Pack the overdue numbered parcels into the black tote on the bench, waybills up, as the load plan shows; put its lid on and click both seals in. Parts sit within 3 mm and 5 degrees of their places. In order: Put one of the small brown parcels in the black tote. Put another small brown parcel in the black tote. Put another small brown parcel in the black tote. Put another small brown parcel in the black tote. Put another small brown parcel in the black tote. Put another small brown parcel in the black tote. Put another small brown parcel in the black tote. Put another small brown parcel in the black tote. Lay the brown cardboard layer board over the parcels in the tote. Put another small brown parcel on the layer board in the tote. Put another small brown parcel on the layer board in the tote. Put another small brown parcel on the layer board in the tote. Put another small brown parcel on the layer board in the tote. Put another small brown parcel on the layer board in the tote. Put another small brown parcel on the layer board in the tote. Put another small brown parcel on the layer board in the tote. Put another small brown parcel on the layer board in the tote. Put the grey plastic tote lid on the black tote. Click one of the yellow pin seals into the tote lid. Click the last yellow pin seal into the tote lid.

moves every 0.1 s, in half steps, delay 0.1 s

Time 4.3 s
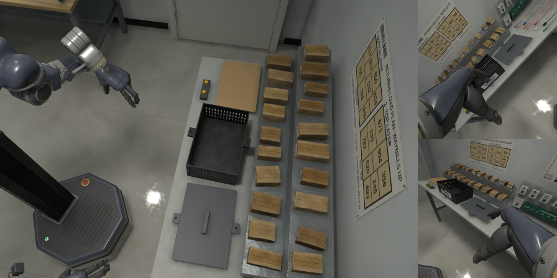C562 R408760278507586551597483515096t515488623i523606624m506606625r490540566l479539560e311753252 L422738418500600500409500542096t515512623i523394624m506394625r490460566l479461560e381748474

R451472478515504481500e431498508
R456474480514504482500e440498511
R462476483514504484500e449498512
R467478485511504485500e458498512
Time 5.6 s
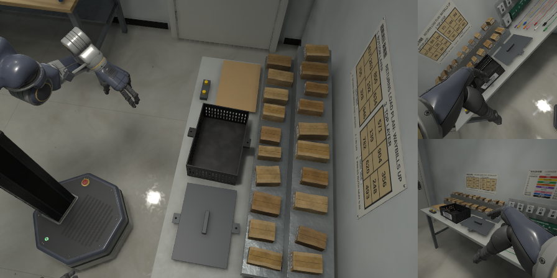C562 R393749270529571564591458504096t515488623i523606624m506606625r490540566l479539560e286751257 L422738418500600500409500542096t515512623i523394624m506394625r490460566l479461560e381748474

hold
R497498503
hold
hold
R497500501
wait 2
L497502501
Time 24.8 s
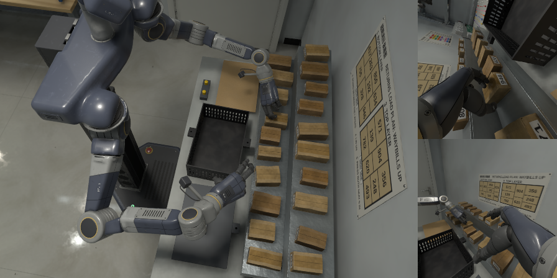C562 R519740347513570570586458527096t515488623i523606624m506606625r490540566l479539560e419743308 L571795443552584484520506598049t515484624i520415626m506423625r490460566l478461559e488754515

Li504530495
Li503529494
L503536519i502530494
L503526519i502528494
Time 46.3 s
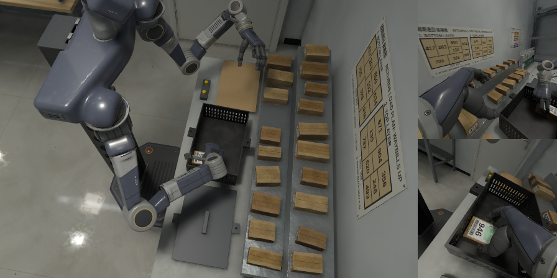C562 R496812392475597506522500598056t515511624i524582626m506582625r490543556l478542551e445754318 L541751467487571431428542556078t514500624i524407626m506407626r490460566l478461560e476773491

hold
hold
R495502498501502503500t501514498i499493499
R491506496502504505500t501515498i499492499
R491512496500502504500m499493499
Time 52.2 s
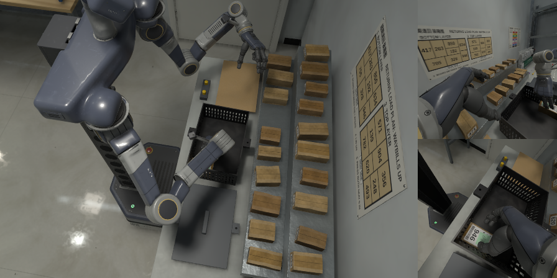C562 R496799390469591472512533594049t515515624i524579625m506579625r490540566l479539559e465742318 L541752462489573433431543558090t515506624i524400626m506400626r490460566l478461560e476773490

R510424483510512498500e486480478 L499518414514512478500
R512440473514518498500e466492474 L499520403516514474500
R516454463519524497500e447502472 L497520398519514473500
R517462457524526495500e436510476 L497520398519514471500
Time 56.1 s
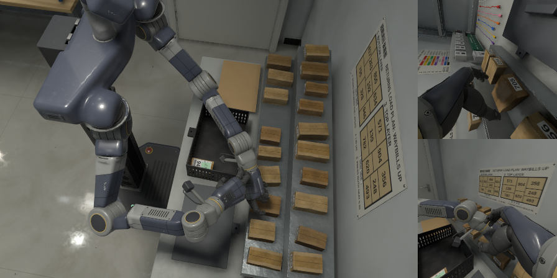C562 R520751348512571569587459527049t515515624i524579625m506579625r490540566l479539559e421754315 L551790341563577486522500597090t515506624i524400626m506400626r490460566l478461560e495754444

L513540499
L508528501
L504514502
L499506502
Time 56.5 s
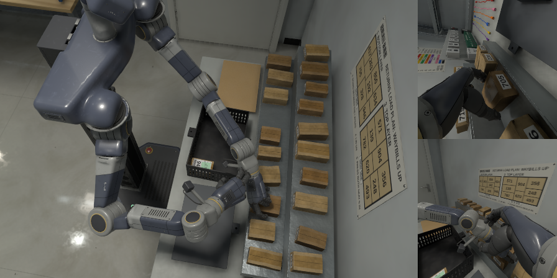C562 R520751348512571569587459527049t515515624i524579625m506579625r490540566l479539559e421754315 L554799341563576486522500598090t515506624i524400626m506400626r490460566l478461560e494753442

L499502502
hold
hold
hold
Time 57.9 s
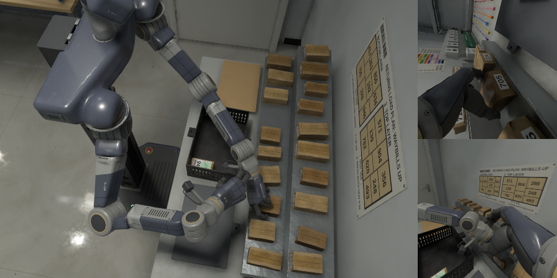C562 R520751348512571569587459527049t515515624i524579625m506579625r490540566l479539559e421754315 L554800341563576486522500598081t515501625i524405626m506405626r490460566l478461560e494753442

Lt500498500i500500499m500501500
Lt500497500i500499500m500500499r500500499l501500499
Lt500490501i500502501m500502500r500500497l501500497
Lt500487501i499505501m500506500
Lm500506500r500500497l501500497
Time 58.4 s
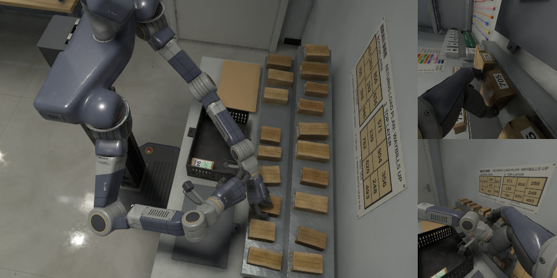C562 R520751348512571569587459527049t515515624i524579625m506579625r490540566l479539559e421754315 L554800341563576486522500598071t515495625i524408626m506408625r490460564l479461558e494753442

Lt500487499i499507500m500509499r500500497l501499497
hold
Li500507500r500500497l500500498
Lr500500497l500500498
hold
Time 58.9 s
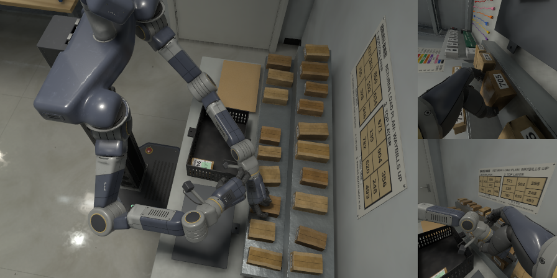C562 R520751348512571569587459527049t515515624i524579625m506579625r490540566l479539559e421754315 L554800341563576486522500598069t515495624i523410626m506410625r490460560l479461554e494753442

R498498504t500491500i500508500m500508500 L497488503
R500496509501502498500t500483500i500516500m500516500 L495474502i500505500m500507500r500499498l500499499
R501496513503502499500t500477500i500523500m500523500 L490454507497498501500
R501496513502502501500t500481499i500517499m500519500 L482436516495498506500
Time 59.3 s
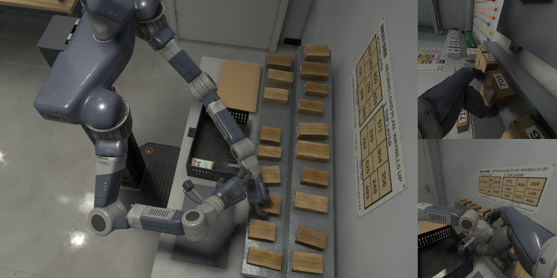C562 R520750349513570570587458526072t515503625i524591626m507591626r490540566l479539559e421754316 L554797341563576486522500598069t515495624i524410626m507410625r491460557l479460552e494753442

R502496514503504499500i500510498 L481434527492498514500r499499499l500499499
R503494517503504499500 L488446536487498520500
R504494520503504499500i500503499 L496460542484498526500
R505494524503506499500 L501470547482496529500r500498499
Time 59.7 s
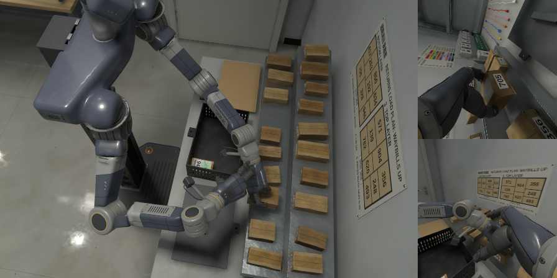C562 R521750351515569571587458523096t515489623i524603625m507606626r490540566l479539559e421755317 L550785347554582480520511597070t515494624i524410625m507410625r490459556l478459551e495756448

R506494525503506499500 L503472547482496531500
R506492527504506500500 L503474547482496531500
R505492528504508500500e498504504 L503472547480496530500
R508492530505508498500e498504505 L502474549480498530500e501510531
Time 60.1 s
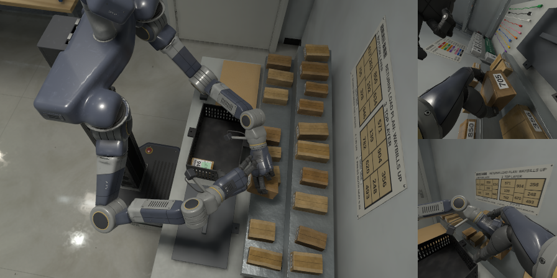C562 R523748357518567572588457518096t515489623i524604625m507606626r490540566l479539559e421757319 L551779356535589469512528595070t515494624i524410625m507410625r490457556l478459551e495760456

R509490533505508498500 L504474550480498530500
R510490535505508498500 L505476548482496531500
R510490537505510498500 L505476548482496531500
R508490536507510499500 L505474548480496530500
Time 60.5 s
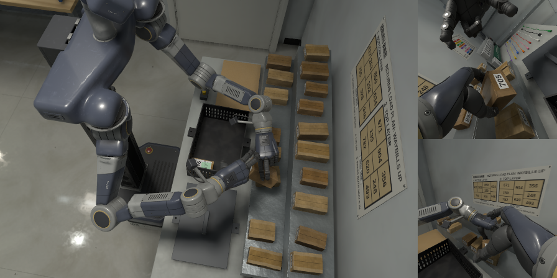C562 R526747363524564573589455511096t515489623i524604625m507606626r490540566l479539559e421759320 L551774366515589456502544590070t515494624i524410625m507410625r490457556l478459551e494762462

R509490535507510499500 L504474550480496530500
R509492535505508498500 L502476549480496530500
R510492537505508498500e507504503 L503478547480498530500
R510490535505510498500 L503476547482498531500
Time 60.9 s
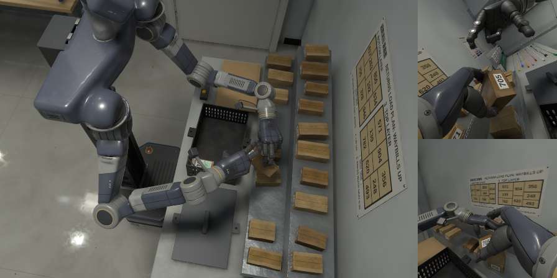C562 R528745371529560575589454502096t515489623i524604625m507606626r490540566l479539559e421761323 L551769376497582443488556582070t515495624i524410625m507410625r490457556l478459551e492765466

R509490535506510501500 L503476547482496531500t501487500m499507499
R509490535506508501500 L502478549480496530500
R510492535505508498500 L502480549480498530500
R510492537505510498500 L503478547482498531500
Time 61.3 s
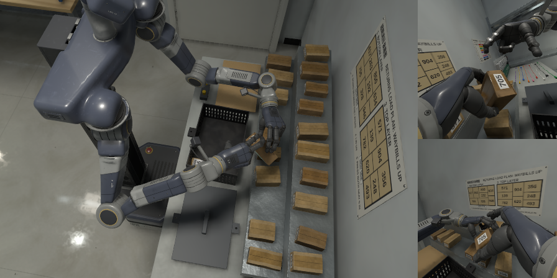C562 R531743378534556575589454494096t515489623i524604625m507606626r490540566l479539559e423762324 L551764386481570431472563572070t515495624i524410625m506410625r490457556l478459551e490767469

R508490536505510498500 L503478547482496531500
R509490535507508499500 L501480547480496530500
R509490535507508499500 L501480547480498530500
R509490535505510498500 L501480547480498530500
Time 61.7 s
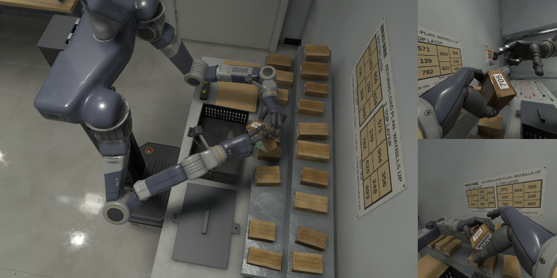C562 R534741386540552575588454486096t515489623i524604625m507606626r490540566l479539559e426765327 L552759395468553421455565561070t515495624i524410625m506410625r490457556l478459551e487768472

R509492535505510498500 L501478547480496530500
R509492535505510498500 L500478548482496531500
R509492535506510501500 L499480546482498531500
R510492535506508501500 L499480546480498530500
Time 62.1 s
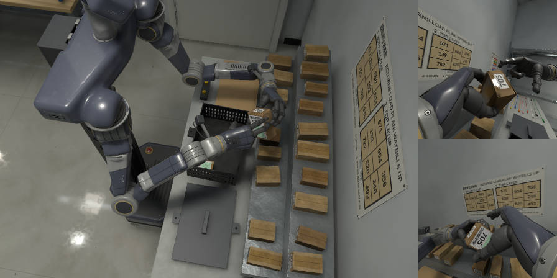C562 R536739393546549574586454478096t515489623i524604625m507606626r490540566l479539559e430771336 L552754405460532414439561551070t515495624i524410625m506410625r490457556l478459551e484770473

R510492535505508498500 L499480546480496530500
R509492535505510498500 L500480544480496530500
R508490532505510498500 L498480543481498529500
R507492527505508498500 L496480542481498527500
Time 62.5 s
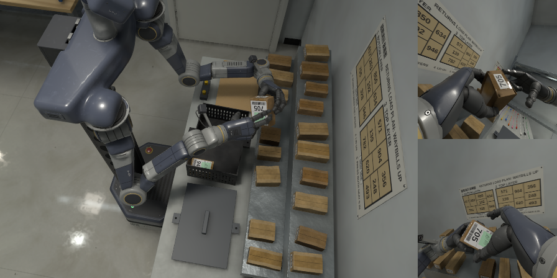C562 R539737401551545573584455470096t515489623i524604625m507606626r490540566l479539559e434775345 L552749415458508410424552540070t515495624i524410625m506410625r490457556l478459551e480773475

R504494520 L497486531486498522500
R502496514503504499500 L500492515492498512500
R500496509 L498494505498500505500
R498498504 L497498501
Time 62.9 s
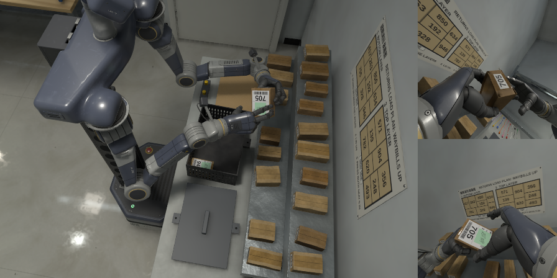C562 R541736405554543572582455466096t515489623i524604625m507606626r490540566l479539559e436777350 L552746420459495409417544535070t515495624i524410625m506410625r490457556l478459551e476774475

hold
hold
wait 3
R496498498 L496498498
hold
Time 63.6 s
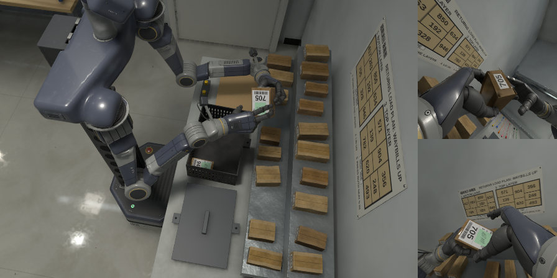C562 R541736405554543572582455465096t515489623i524604625m507606626r490540566l479539559e436777351 L552746420459495409417544535070t515495624i524410625m506410625r490457556l478459551e476774475

R496500498
L498498499
hold
R501500503
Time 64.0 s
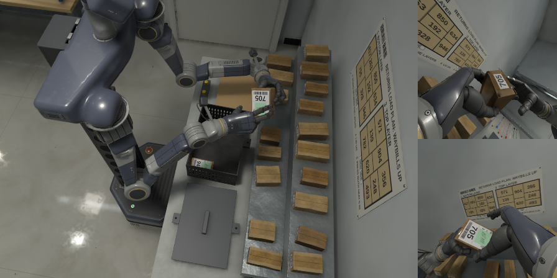C562 R540736405554543572582455466096t515489623i524604625m507606626r490540566l479539559e436777351 L552746420459495409417544535070t515495624i524410625m506410625r490457556l478459551e476774475

R513510519502500501500
R526520536505500502500 Lt501488500i499504500m500506500
R525522537 Lt501489500
R517516530
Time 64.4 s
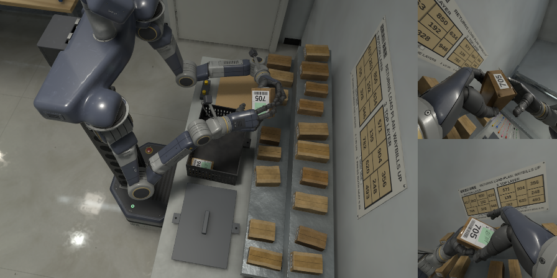C562 R544739410553542574583457465096t515489623i524604625m507606626r490540566l479539559e439777351 L552746420459495409417544535070t515495624i523410625m506410625r490457556l478459551e476774475

R510508517
R505504509
hold
hold
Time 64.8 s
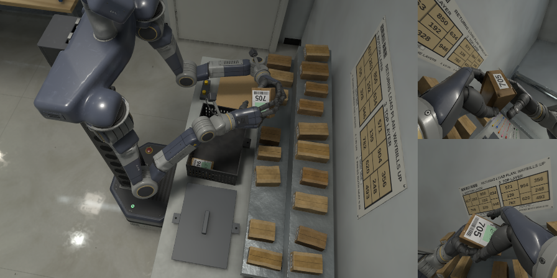C562 R547741413553542573583457464096t515489623i524604625m507606626r490540566l479539559e442776353 L552746420459495409417544535070t515495624i523410625m506410625r490457556l478459551e476774475

hold
Rt500512501i500492500m500492499
Rt500516501i500488500m500489499
Ri500488500m500488500
Rt500511500i500488500m500487501
Rt499502500i500494500m500489500 Lt500490500i500504501m501505500
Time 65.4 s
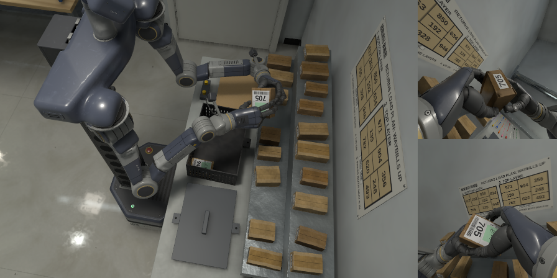C562 R547741413553542573583457464076t516503624i524593625m507595625r490540566l479539559e442777353 L552746420459495409417544535070t515495624i523410625m506410625r490457556l478459551e476774475

Ri500499500m500495500
Rt500508500i500499500m500501499
Rt501514500i500497501m499500500r500500498l500500498
Rt501517500i500494501m500496500r500500497
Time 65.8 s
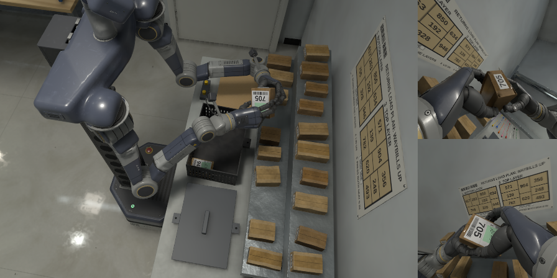C562 R547741413554542573583457464071t515503624i524590625m507590625r490540566l479539559e442777353 L552746420459495409417544535070t515495624i523410626m507410625r490457556l478459551e476774475

Rt501514500l501500497
Ri499492500m500494500r500500497
Rr500500497l501501498
Rl501501498
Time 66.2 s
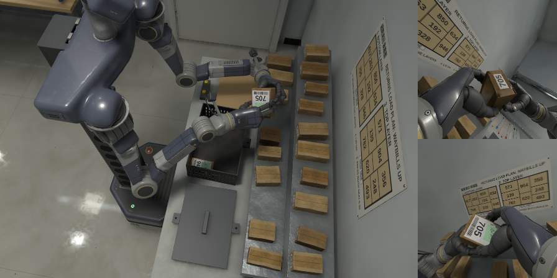C562 R547741413554542573583457464069t515506624i524590626m506590625r490540562l479539556e441777353 L552746420459495409417544535070t515495624i523410626m507410625r490457556l478459551e476774475

Ri500493500r500500497l500500498
Rl500500498
Lt500495500i500502500m500503500
Rr500501498l500501498 Lt500501500i500501500m500501500
Lt500502500i500498500m500498500
Lt500503500i500497500m500497500
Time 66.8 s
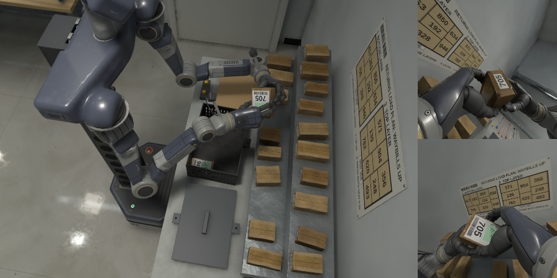C562 R547741413553542573583457464069t515505624i524590625m506590626r490540558l478540553e441777353 L552746420459495409417544535071t515495624i523409626m506410626r490457556l478459551e476774475

Rr500501499l500501499 Lt500503500i500496500m500496500
Lt500509500i500492500m500493500r500501502l500501502
Li500494500m500494500r500503503l501503503
Ri499493500r499501499 L497500501i500498500r500501505l500502505
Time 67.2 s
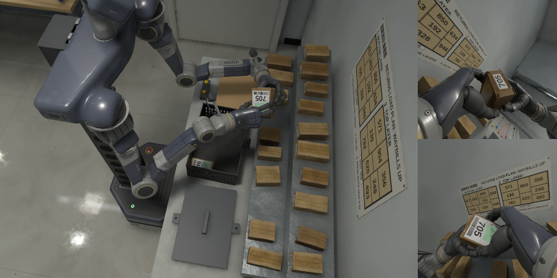C562 R547741413553542573583457464069t515505624i524590625m506590626r490541557l478542551e442777353 L552746420459495409417544535081t515501624i523404626m506405626r490457556l478459552e476774475

Lr500501503l500501503
Li500500499r500500502l500500502
L505504509r500500502l501500502
L515514524r500500502
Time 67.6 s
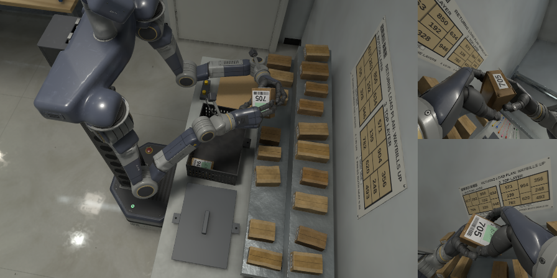C562 R547741413553542573583457464069t515505624i523590625m506590626r490542556l478542551e442777353 L552746420459495409417544535090t515506624i523402626m507401626r490459561l478461556e476774475

R496498498 L530522542r500500502
R496496498 L539530555r500500502l500500502
R485506504495500506500 L539528555503500493500r500500502
R465526515485500515500e491502505 L530516546512500483500r500500502e548470530
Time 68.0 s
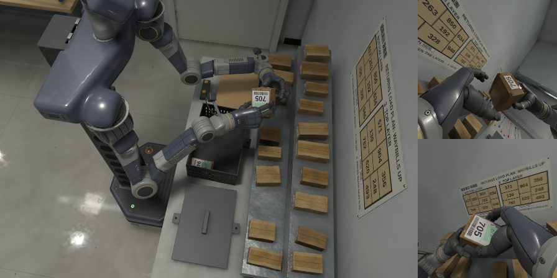C562 R547741413553542573583457464069t515505624i523590625m506590626r489542556l478542551e441777353 L558751428459495409417544535090t515506624i523401625m507401626r490459563l479461558e482771477

R449542525478500521500e489504510 L523502537518500475500
R446548528476502524500 L518498532520500470500r500501501
R447550531475502526500 L518498528520500470500
R449550530475500526500 L519498526522500470500
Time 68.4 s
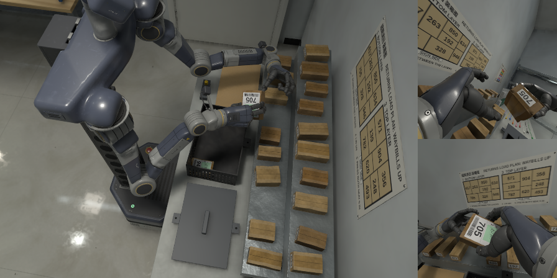C562 R538750417547559566588464470069t515505624i523590625m506590626r489542556l478542551e439778355 L565754437459512409425553540090t515506624i523401625m507401626r490459565l478461559e492765483

R450550528475500526500 L519498526522500470500
R450550528476500524500 L518498528520500470500
R449550530476500524500 L518498528520500470500
R448552529475500526500e550488496 L516498527521500468500
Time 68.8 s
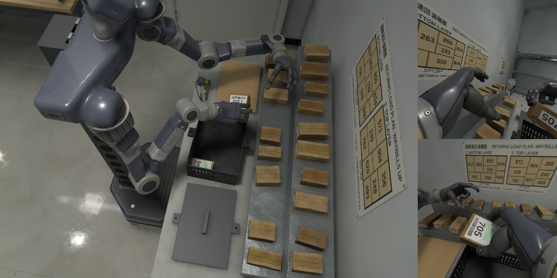C562 R526762423534578552594477475069t515505624i523590625m506590626r489542556l478542551e442777357 L570755444465534413438561549090t515506624i523401625m507401626r490460566l478461559e498758488

R449550530475500526500 L517498525523500469500
R450552528476500524500 L517498525522500470500
R455554528477500522500t502514499r500501500 L515498524520500470500
R460558526480500520500 L515500526520500470500
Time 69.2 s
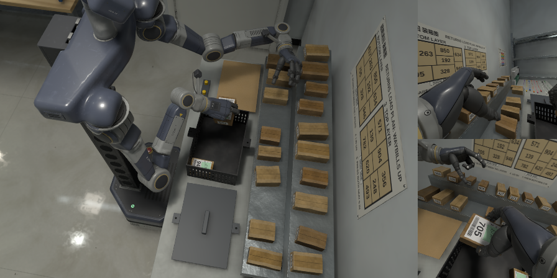C562 R515774429518591536597490477069t515505624i523590625m506590626r489542556l478542551e451775358 L574755450475555421453565560090t515506624i523401625m507401626r490460566l478461559e503752492

R469564519486500516500 L515500526520500470500
R479572513491500511500e477508503 L515498524520500470500
R487576510e461512498 L515498524520500470500
R492580507e448514499 L515498524522500470500
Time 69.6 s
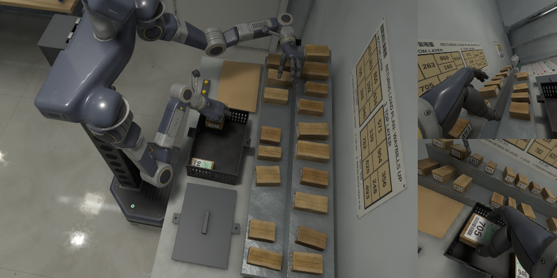C562 R508789434507597525597499478069t516506624i523590625m506590626r490543556l478542551e452776361 L579757457489571430468564570090t515506624i523401625m507401626r490460566l478461559e505748496

R494562504 L514500524522500470500
R495526502 L515500524520500470500
R498504499 L515502524520500470500
L514502524520500470500
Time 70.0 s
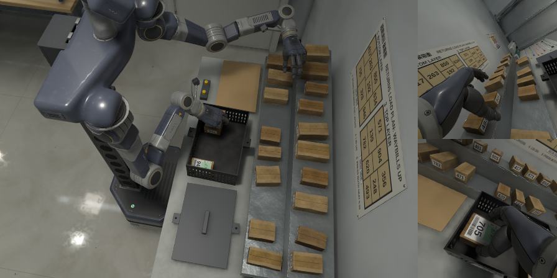C562 R507802435506597525597499478069t516506624i523590625m506590626r490543556l478542551e443778362 L583757463507582443482557580090t515506624i523401625m507401626r490460566l478461559e506745499

R499498497t500513500 L514502524520500470500
L514502524520500470500
L515502524520500470500
L515502524522500470500
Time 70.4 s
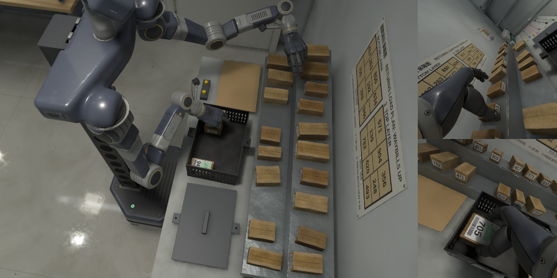C562 R507802435506597525597499478070t516506624i523590625m506590626r490543556l478542551e443778362 L588758469526586456494547588090t515506624i523401625m507401626r490460566l478461559e505746501

L515502524522498470500
L514504524520500470500
L514504524520500470500
L515504524520500470500
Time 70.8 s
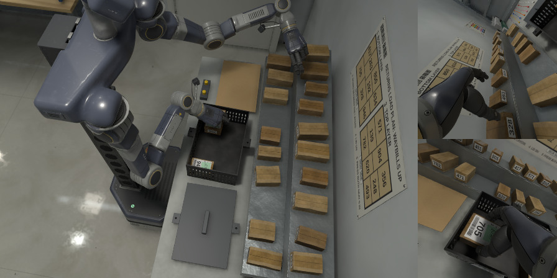C562 R507802435506597525597499478070t515506624i523590625m506590626r490543556l478542551e443778362 L593759476546584470503532595090t515506624i523401625m507401626r490460566l478461559e503747503

L515504526520500470500
L515504524520500470500
L516508523520500470500e485512509
L517512521519500471500
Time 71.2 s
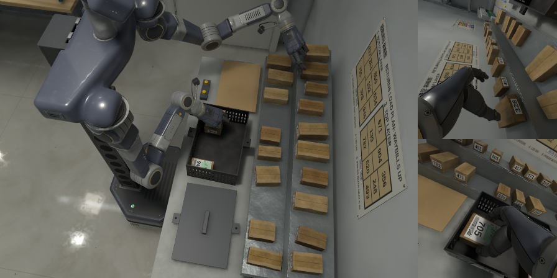C562 R507802435506597525597499478070t515506624i523590625m506590626r490543556l478542551e443778362 L597760482564575482509516598090t515506624i523401625m507401626r490460566l478461559e500750504

L520520518517500477500
L524530511512500483500
L520530505508500488500
L513518501
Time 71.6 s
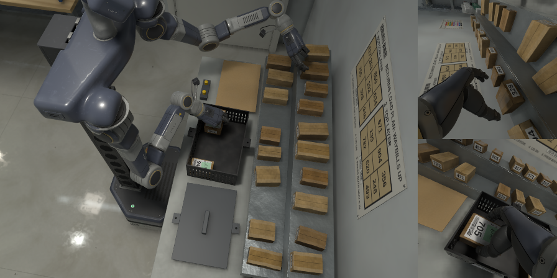C562 R507802435506597525597499478070t515506624i523590625m506590626r490543556l478542551e443778361 L603765487576564491510502599090t515506624i523401625m507401626r490460566l478461559e498752504

L504506500502500496500
hold
hold
hold
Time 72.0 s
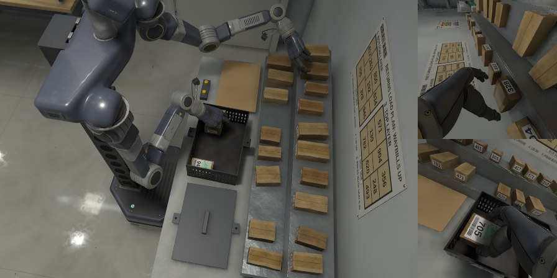C562 R507802435506597525597499478070t515506624i523590625m506590626r490543556l478542551e443778361 L605768487578562492511500599090t515506624i523401625m507401626r490460566l478461559e498752504

hold
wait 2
R500498496 L497498497
hold
hold
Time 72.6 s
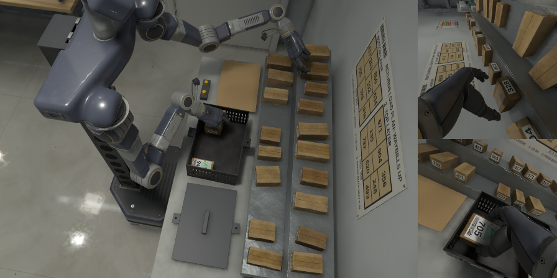C562 R508802435506597525597499478070t515506624i523590625m506590626r490543556l478542551e443778361 L605768487578562492511500599090t515506624i523401625m507401626r490460566l478461559e498752504

hold
R496502505497498501500t499516499i500492500m500493499 L496496498
R494506508i500491500
R495516506497498501500
R497528501t501517499
